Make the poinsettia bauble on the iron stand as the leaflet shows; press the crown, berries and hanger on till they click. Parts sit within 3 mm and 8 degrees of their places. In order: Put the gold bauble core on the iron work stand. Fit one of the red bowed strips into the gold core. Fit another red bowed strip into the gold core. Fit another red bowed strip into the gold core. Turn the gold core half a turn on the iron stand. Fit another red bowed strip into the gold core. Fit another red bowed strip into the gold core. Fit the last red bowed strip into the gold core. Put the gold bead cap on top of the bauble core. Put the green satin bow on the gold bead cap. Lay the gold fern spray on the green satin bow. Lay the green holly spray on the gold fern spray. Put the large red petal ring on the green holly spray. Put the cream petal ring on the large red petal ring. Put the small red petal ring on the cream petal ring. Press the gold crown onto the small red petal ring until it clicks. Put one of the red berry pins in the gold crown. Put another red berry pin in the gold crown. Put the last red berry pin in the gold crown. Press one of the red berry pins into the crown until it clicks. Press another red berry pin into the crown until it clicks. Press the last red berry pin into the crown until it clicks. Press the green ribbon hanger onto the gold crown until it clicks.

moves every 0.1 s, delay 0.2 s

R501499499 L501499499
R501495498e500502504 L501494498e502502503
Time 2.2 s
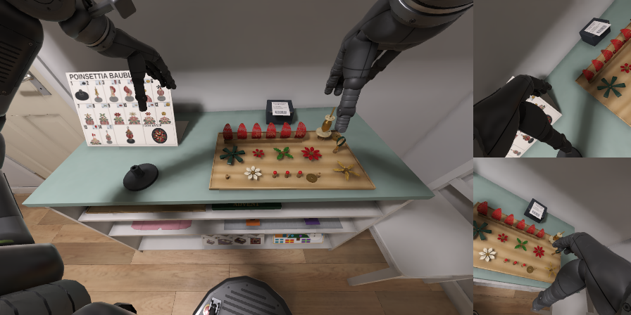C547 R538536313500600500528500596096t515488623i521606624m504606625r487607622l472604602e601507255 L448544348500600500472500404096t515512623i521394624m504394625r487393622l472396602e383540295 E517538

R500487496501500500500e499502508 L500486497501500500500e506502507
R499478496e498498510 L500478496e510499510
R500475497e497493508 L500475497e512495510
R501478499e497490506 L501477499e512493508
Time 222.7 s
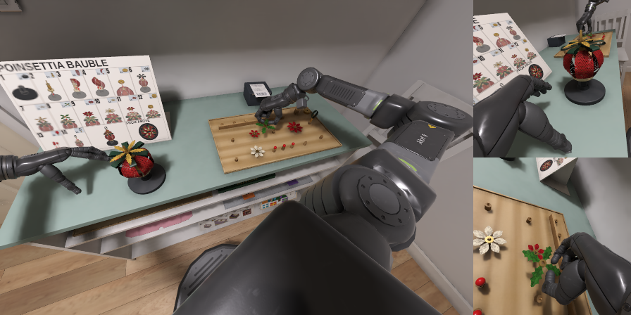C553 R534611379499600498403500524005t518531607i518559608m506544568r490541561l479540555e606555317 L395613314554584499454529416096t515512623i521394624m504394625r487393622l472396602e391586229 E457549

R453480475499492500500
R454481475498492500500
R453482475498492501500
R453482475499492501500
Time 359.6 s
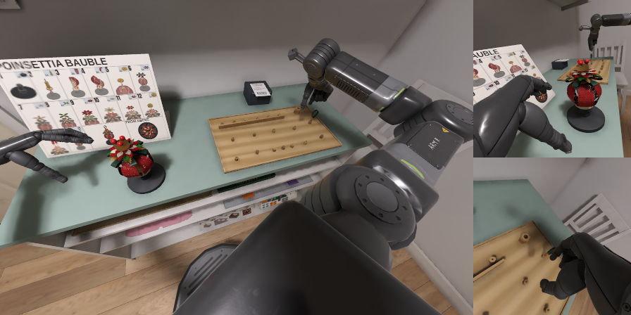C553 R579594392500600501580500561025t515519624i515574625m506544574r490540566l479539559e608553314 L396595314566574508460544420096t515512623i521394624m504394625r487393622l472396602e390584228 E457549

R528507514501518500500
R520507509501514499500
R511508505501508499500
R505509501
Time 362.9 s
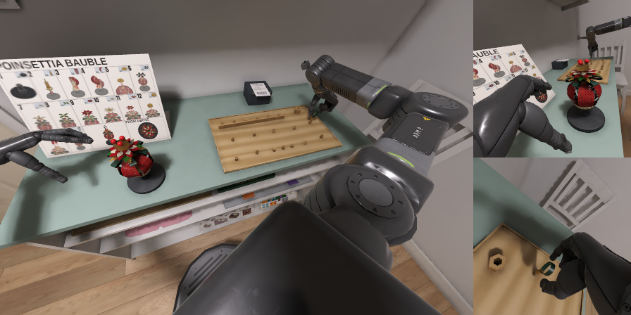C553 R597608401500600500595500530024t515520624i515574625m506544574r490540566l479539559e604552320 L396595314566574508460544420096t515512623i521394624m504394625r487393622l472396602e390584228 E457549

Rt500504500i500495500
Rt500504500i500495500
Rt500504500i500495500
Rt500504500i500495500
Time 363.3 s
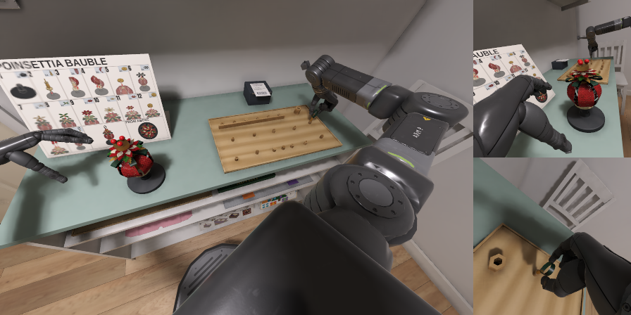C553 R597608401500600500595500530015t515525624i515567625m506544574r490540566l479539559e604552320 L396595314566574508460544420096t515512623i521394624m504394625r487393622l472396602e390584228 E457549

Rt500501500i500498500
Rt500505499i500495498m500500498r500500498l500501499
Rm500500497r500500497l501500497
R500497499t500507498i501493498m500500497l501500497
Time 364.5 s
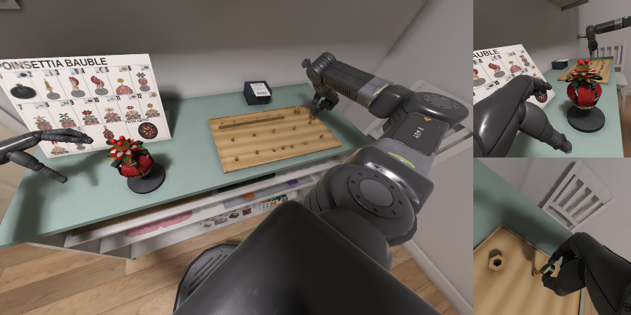C553 R597606401500600500595500530010t515529624i516563625m507544567r490541560l479540554e604552320 L396595314566574508459544420096t515512623i521394624m504394625r487393622l472396602e390584228 E457549

R500491499
R500492499
R500492499
hold
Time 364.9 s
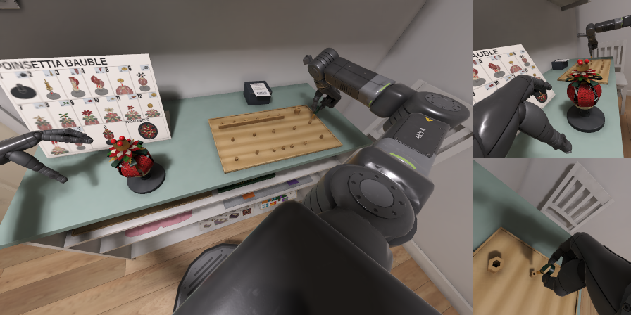C553 R597603401500600500595500530009t515529624i516563625m507544566r490541560l478540554e604552320 L396595314566574508459544420096t515512623i521394624m504394625r487393622l472396602e390584228 E457549

hold
hold
R498498498500498500500
R495497496500496500500e503503497
R491494494500492500500e505504495
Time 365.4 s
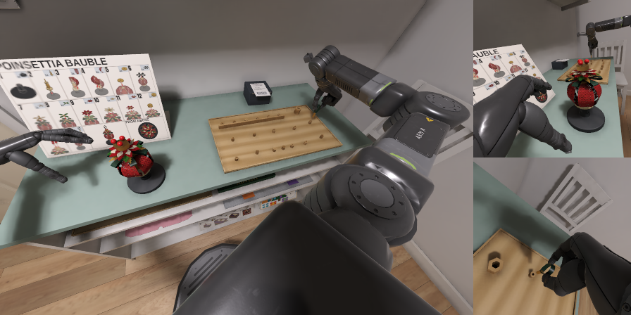C553 R597602401500600500595500530009t515529624i516562625m507544566r490541560l478540554e604552320 L396595314566574508460544420096t515512623i521394624m504394625r487393622l472396602e390584228 E457549

R487492492500488500500
R481491489500484500500
R477491487500482500500
R474489486500480501500
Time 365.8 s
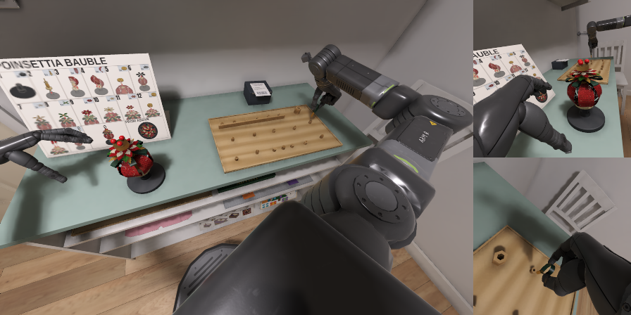C553 R593600399500600500591500540009t515529624i516562625m507544566r490541560l478540554e606553317 L396595314566574508460544420096t515512623i521394624m504394625r487393622l472396602e390584228 E457549

R473488485500480501500
R470488485500480501500
R469488484500481500500
R468488484499481500500
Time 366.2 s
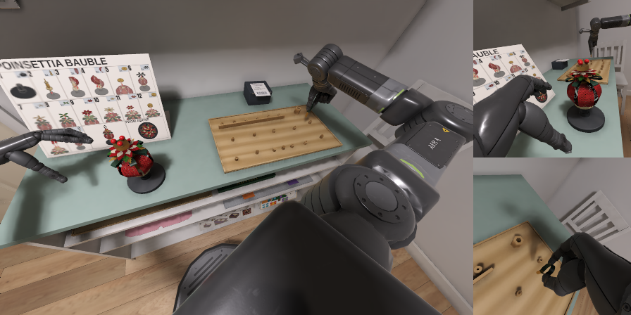C553 R583597394500600500577500564009t515529624i516562625m507544566r490541560l478540554e609553313 L396595314566574508460544420096t515512623i521394624m504394625r487393622l472396602e390584228 E457549

R468488483499480501500e503504495
R467488483500480501500e502506497
R467488483500481501500
R465487482500480500500
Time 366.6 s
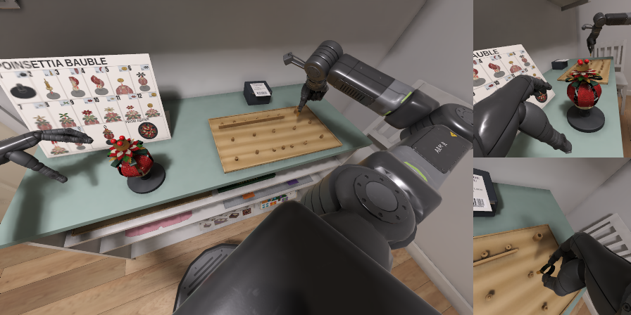C553 R570592388500600499556501583009t515529624i516562625m507544566r490541560l478540554e611553310 L396595314566574508459544420096t515512623i521394624m504394625r487393622l472396602e390584228 E457549

R465488482499480500500
R465487482499481500500
R465488482499481501500
R464488481500480501500
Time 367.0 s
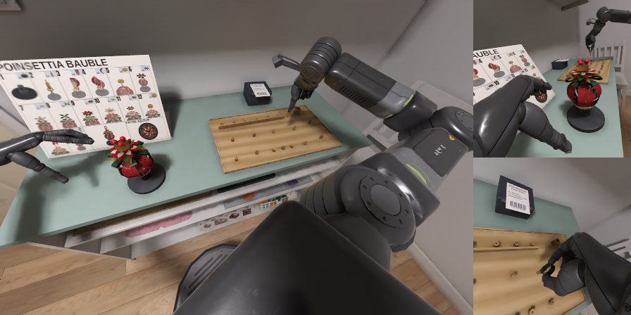C553 R556588381500600499531501595009t515529624i516562625m507544566r490541560l478540554e610554311 L395595315566574508459544420096t515512623i521394624m504394625r487393622l472396602e390585228 E457549

R464487481500480501500
R463487481499480500500
R463488481499481500500t501505499r500501499
R463488481500481500500
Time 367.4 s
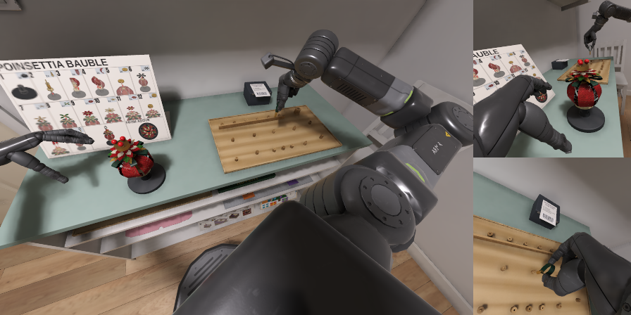C553 R541583374500600499503501600009t515529624i516562625m507544566r490541560l478540554e608554314 L396595315566574508459544420096t515512623i521394624m504394625r487393622l472396602e390585228 E457549

R464488481500481501500
R463488481499480501500
R463487481499480500500
R463488481500481500500
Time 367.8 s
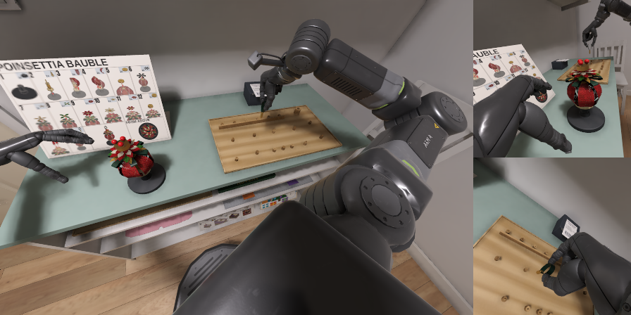C553 R526579366501600498475502597009t515529624i516562625m507544566r490542559l478540554e604552320 L396595315566574508459544420096t515512623i521394624m504394625r487393622l472396602e390585228 E457549

R463488481500481500500
R463489480500480500500
R463489480499480500500
R463489480499480500500
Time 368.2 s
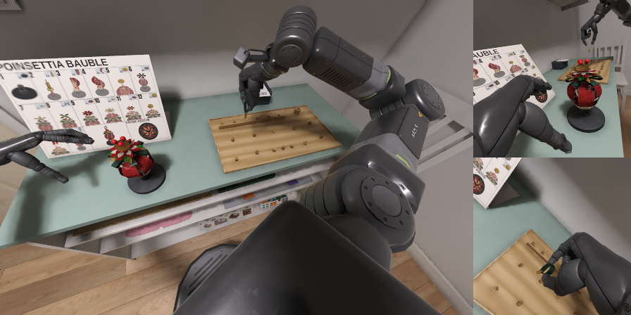C553 R510574359502600498449503586009t515529624i516562625m507544566r490542559l478540554e596550329 L396595315566574508459544420096t515512623i521394624m504394625r487393622l472396602e390585228 E457549

R462489481500481500500e474490519 Le499500500
R463489481500481501500
R463489481500480501500
R464490480499480500500
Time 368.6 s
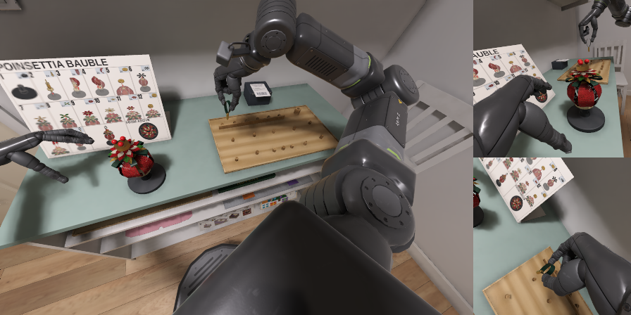C553 R495570351503600498427504568009t515529624i516562625m507544566r490542559l478540554e586547337 L396595315566574508459544420096t515512623i521394624m504394625r487393622l472396602e390584228 E457549

R464490481500481500500
R464490481500481500500
R464491481500481500500
R465491481500481500500e466490510
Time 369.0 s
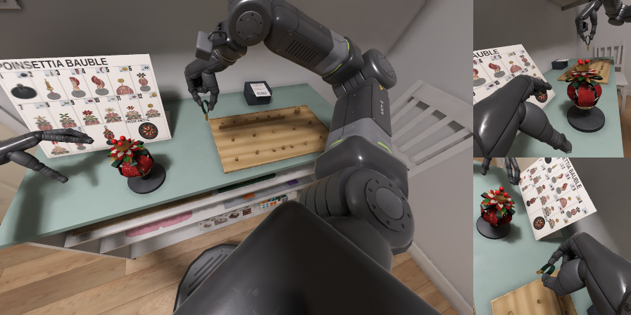C553 R480566344504600499411504545009t515529624i516562625m507544566r490542559l478540554e573543343 L396595314566574508460544420096t515512623i521394624m504394625r487393622l472396602e390584228 E457549

R465491482500480500500
R466491482500480500500
R467493482500481500500
R467493482500481501500
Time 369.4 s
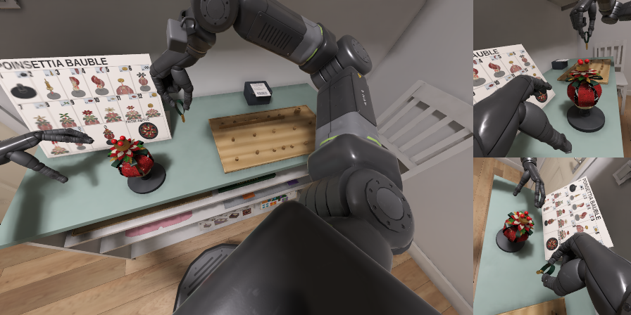C553 R465563337505600500402505518009t515529624i516562625m507544566r490542559l478540554e559539348 L396595314566574508459544420096t515512623i521394624m504394625r487393622l472396602e390584228 E457549

R468494483499481501500
R469494483500480500500
R470495484500481500500
R471496484500481500500
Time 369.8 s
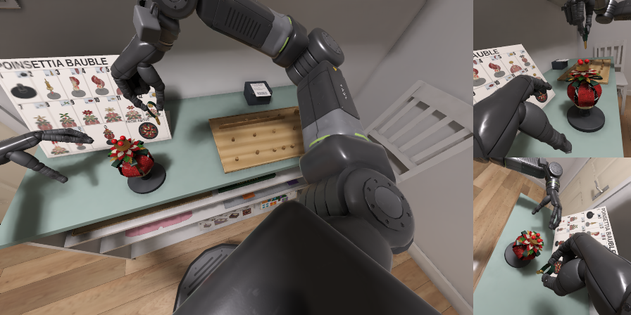C553 R453560331505600501400505494009t515529624i516562625m507544566r490542559l478540554e544538350 L396595314566574508460544420096t515512623i521394624m504394625r487393622l472396602e390584228 E457549

R472497485500481500500e465499496
R474499486500480500500e465498494
R476500487500481500500
R481500489500484501500
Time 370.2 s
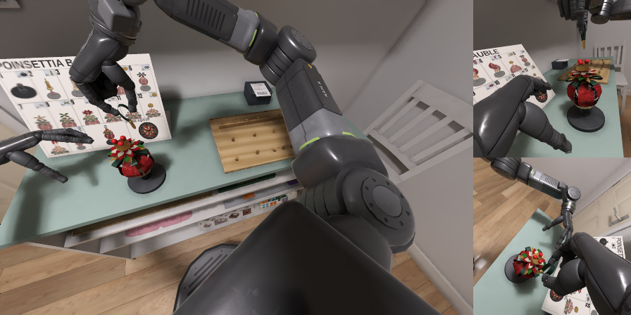C553 R439559324505600502407506463009t515529624i516562625m507544566r490542559l478540554e528537349 L396595314566574508459544420096t515512623i521394624m504394625r487393622l472396602e390584228 E457549

R487503492500487501500
R493506496501492501500
R498508497
R501506499500499500500
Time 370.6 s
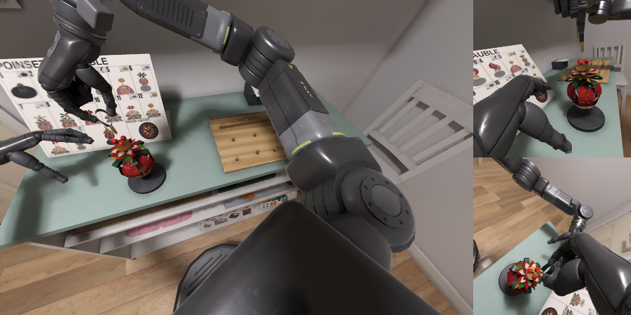C553 R431559320505600503417505444009t515529624i516562625m507544566r490542559l478540554e517539347 L396595314566574508460545420096t515512623i521394624m504394625r487393622l472396602e390585228 E457549

hold
hold
hold
hold
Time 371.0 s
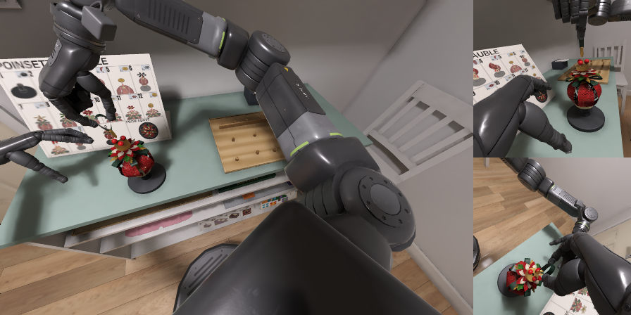C553 R430562319504600503421505439009t515529624i516562625m507544566r490542559l478540554e516540346 L396595314566574508460544420096t515512623i521394624m504394625r487393622l472396602e390585228 E457549

hold
R502499500
hold
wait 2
R501501499
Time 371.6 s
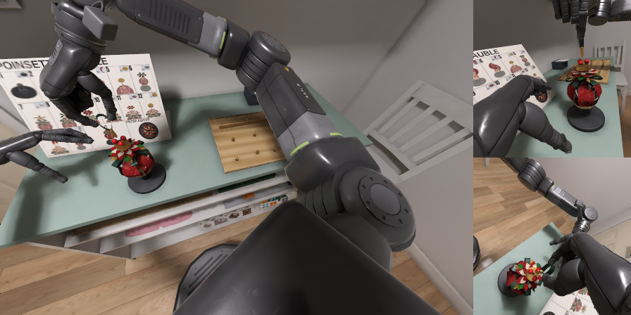C553 R430562319504600503421505439009t515529624i516562625m507544566r490542559l478540554e516540347 L396595314566574508460544420096t515512623i521394624m504394625r487393622l472396602e390584228 E457549

R501502499501499500500
R502502499
R501501499
R501502499
R501504499
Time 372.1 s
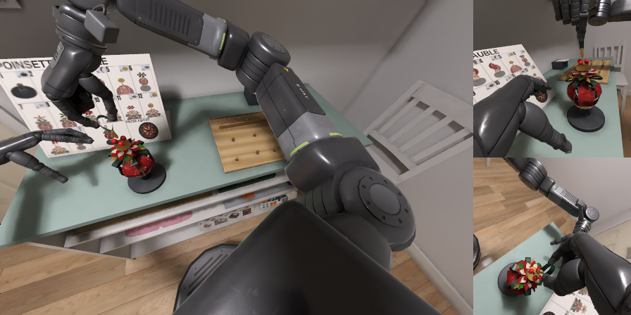C553 R430563319504600504421506439009t515529624i516562625m507544566r490542559l478540554e516541347 L396595314566574508460544420096t515512623i521394624m504394625r487393622l472396602e390584228 E457549

R501508500
R501511500
R501509499
R501506499
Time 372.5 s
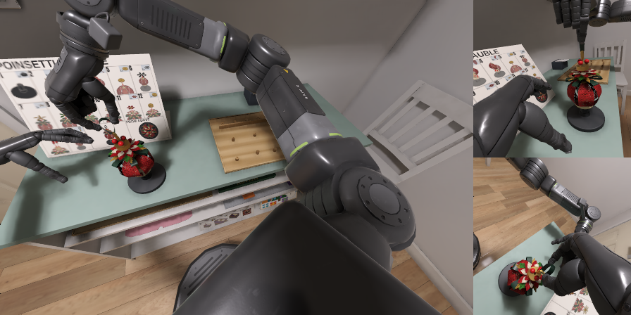C553 R430565319504600504421506439009t515529624i516562625m507544566r490542559l478540554e517542347 L396595314566574508460544420096t515512623i521394624m504394625r487393622l472396602e390584228 E457549

hold
hold
hold
Rt501512497i501489497
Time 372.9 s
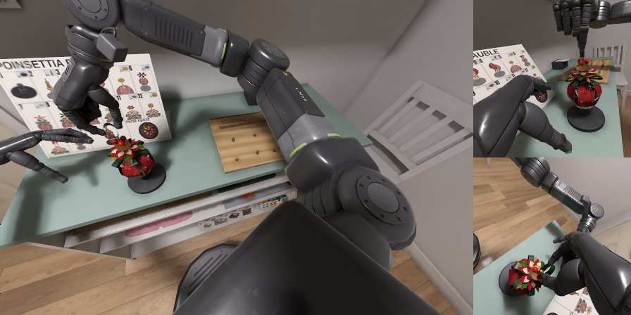C553 R430569319504600504421506439009t515529624i516562625m507544566r490542559l478540554e517544347 L396595314566574508460544420096t515512623i521394624m504394625r487393622l472396602e390584228 E457549

Rt502521494i503480493
R501501499t503527490i505474489m500500499r500501499l500501499
R501504499m500501498r500501498l500501498
R501505499t503526490i505474489m500501498r500501498
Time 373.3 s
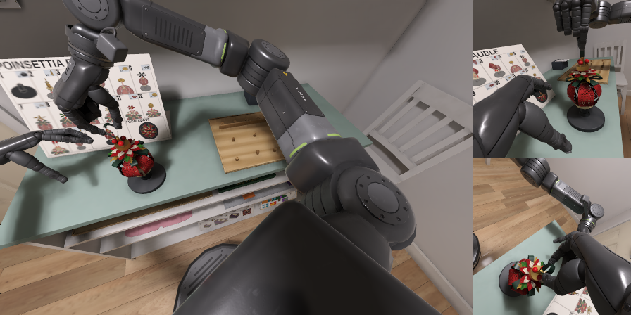C553 R430569319504600504421506439008t516530624i515562625m507544566r490542559l478540554e517544347 L396595314566574508460544420096t515512623i521394624m504394625r487393622l472396602e390584228 E457549

R501507500m500501498r500501498l500500498
R501508500t502524491
R501510500
R501510500
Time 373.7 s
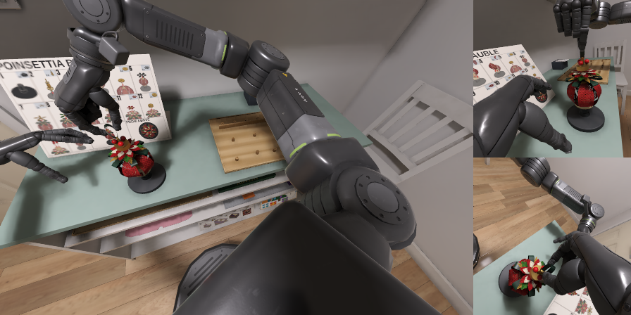C553 R430569319504600504421505439004t516532623i516559624m507545563r490543557l478541551e517544348 L396595314566574508460545420096t515512623i521394624m504394625r487393622l472396602e390585228 E457549

R501511501
hold
hold
R501505500
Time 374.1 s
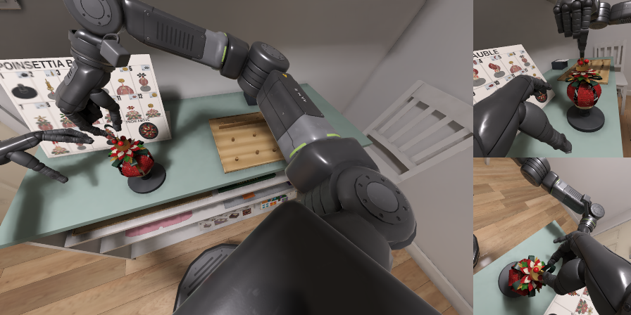C553 R429570319503600504421505439004t516533623i516559624m507545563r490543556l478541551e517545348 L396595315566574508460545420096t515512623i521394624m504394625r487393622l472396602e390584228 E457549

R501501500
R501498500
R501496499
R501496499
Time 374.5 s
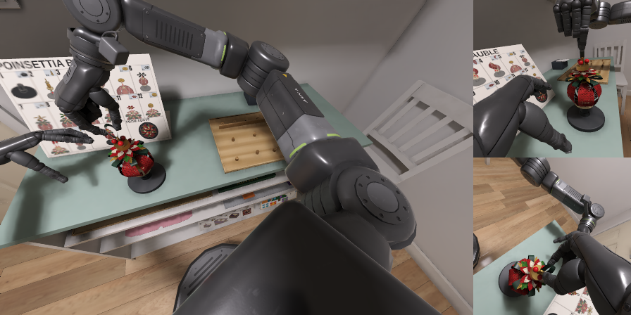C553 R430569320504600504421506439005t516532623i516559624m507545563r490543556l478541551e517544348 L396595315566574508460544420096t515512623i521394624m504394625r487393622l472396602e390584228 E457549

hold
hold
hold
R501500499e501497500
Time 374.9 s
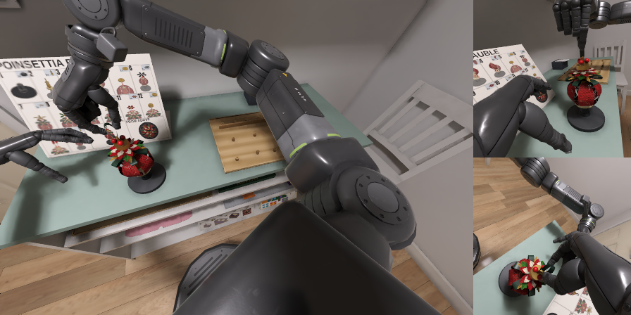C553 R430569319504600504421506439005t516532623i516559624m507545563r490543556l478541551e517544347 L396595314566574508460544420096t515512623i521394624m504394625r487393622l472396602e390584228 E457549

hold
R501500499
hold
hold
hold
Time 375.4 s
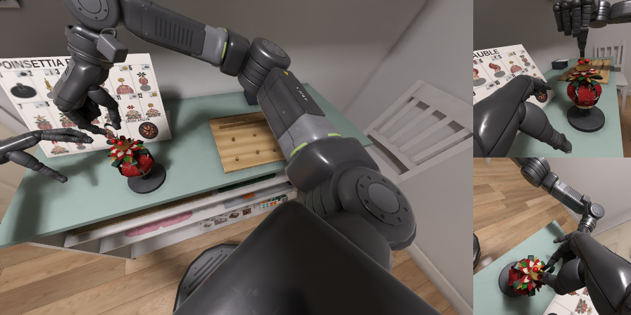C553 R430569319504600504421506439005t516532623i516559624m507545563r490543556l478541551e517543347 L396595314566574508460544420096t515512623i521394624m504394625r487393622l472396602e390584228 E457549

R502499500500501500500
R502499501500502500500
R502499501500503500500
R502499500500503500500
hold
R501499500501501500500
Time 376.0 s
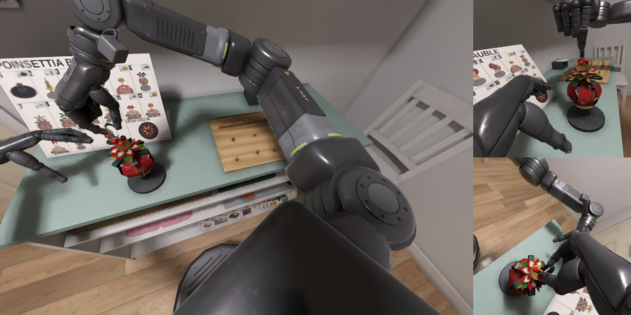C553 R430569319504600504420506441005t516532623i516559624m507545563r490543556l478541551e518543347 L396595314566574508460544420096t515512623i521394624m504394625r487393622l472396602e390584228 E457549

hold
hold
R501499499500500500500t501519493i503482493
Rt500507498i501494498
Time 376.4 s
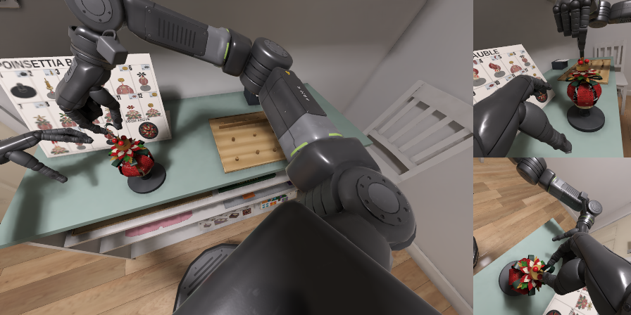C553 R430569320504600504419506442005t516532623i516559625m507545563r490543556l478541551e519543348 L396595314566574508460544420096t515512623i521394624m504394625r487393622l472396602e390584228 E457549

Rt500499500i500501500
Rt500499500i500501500
Rt500499500i500501500
Rt500499500i500501500
Rt500496500i500505500m500500502r500499501l500499501
Rt500489500i500513500m500501504r500500503l501498503
Rt500484500i500519500m500499506r500499504l501498505
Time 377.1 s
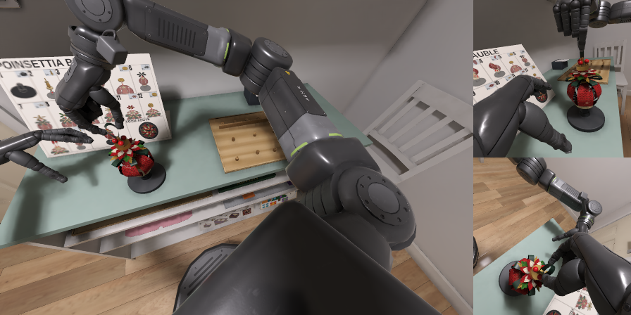C553 R430569320504600504419506442011t515528624i515563625m507545563r490543556l478541551e518543348 L396595314566574508460544420096t515512623i521394624m504394625r487393622l472396602e390584228 E457549

Rt500488500i500513500m500500506r500499503
Rt500495500m499499505r500497504
Rm499499505r500498504l500500502
hold
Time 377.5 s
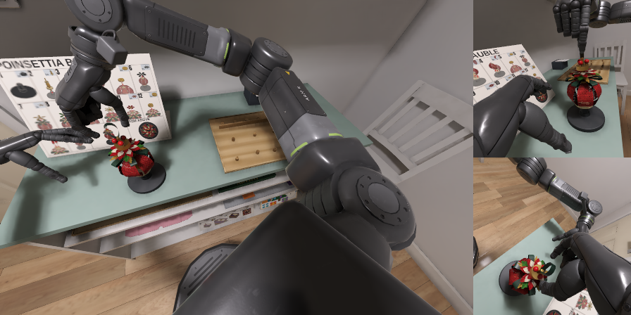C553 R430569320504600504419506442033t515514624i515580625m507545569r490542560l478539555e518543348 L396595314566574508460544420096t515512623i521394624m504394625r487393622l472396602e390584228 E457549

Rr500500502l501500502
Rr500500502l501500502
R501496500r500500502
R501491500l500500501
R501484499l500500501
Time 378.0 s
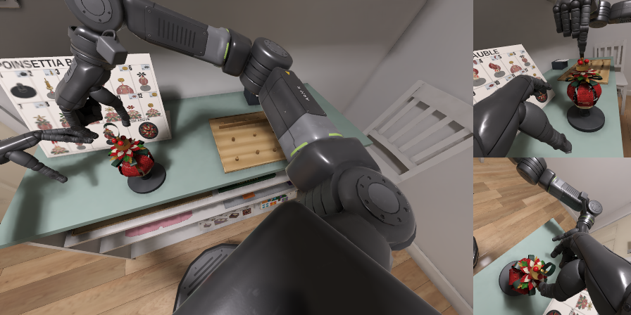C553 R430569320504600504419506442034t515513624i515581625m506544574r490540565l479539558e518543348 L396595314566574508460544420096t515512623i521394624m504394625r487393622l472396602e390584228 E457549

R501479499
R501474499
R501470499
R500468499
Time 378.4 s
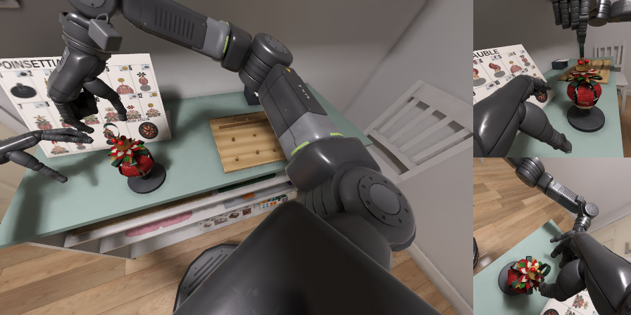C553 R430564320504600504418506442034t515513624i515581625m506544574r490540566l479539560e518541347 L396595314566574508460544420096t515512623i521394624m504394625r487393622l472396602e390584228 E457549

R500469499
R501476499e495485495
R501485499
R501492499
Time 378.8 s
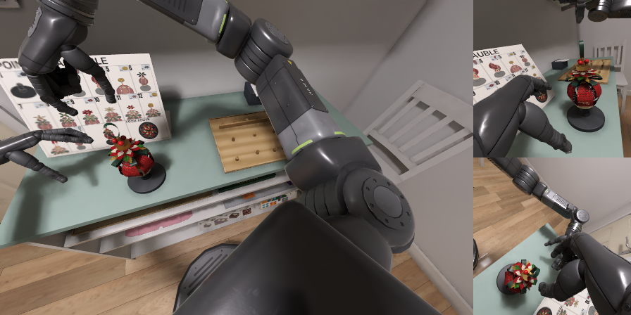C553 R430551320504600504418506442034t515513624i515581625m506544574r490540566l479539560e515535345 L396595314566574508460544420096t515512623i521394624m504394625r487393622l472396602e390584228 E457549

hold
hold
hold
hold
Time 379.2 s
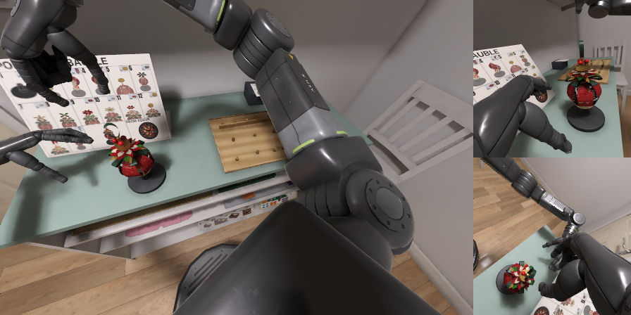C553 R430547320504600504419506442034t515513624i515581625m506544574r490540566l479539560e514532344 L396595314566574508460544420096t515512623i521394624m504394625r487393622l472396602e390584228 E457549

hold
hold
hold
hold
